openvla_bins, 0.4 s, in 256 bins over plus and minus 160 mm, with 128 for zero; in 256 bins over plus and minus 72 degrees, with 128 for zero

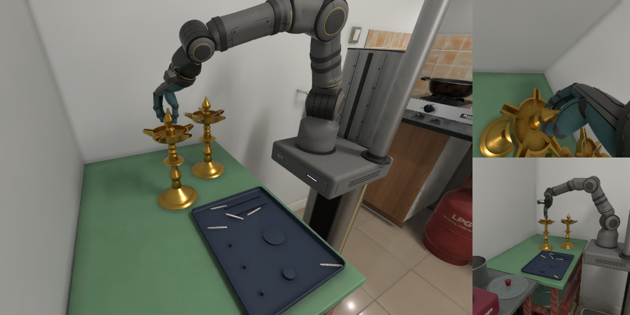R -186 -105 582, -4 88 47, -84 -28 46, 23, tips 7 21 104, 19 55 105, 4 57 105. Base. Camera 467, 4 -88 -48

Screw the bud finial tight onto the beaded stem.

129 127 128 129 102 114 90 125 120 129 129 133 129 128 133 129 128 128 128
